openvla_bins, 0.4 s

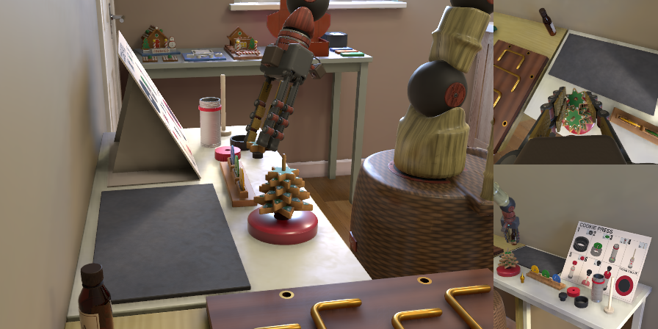R 26 -54 1070, -33 94 -6, -60 -16 79, 42. Camera 512, 0 -94 -34

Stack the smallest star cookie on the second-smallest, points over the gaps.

158 127 139 128 138 131 72
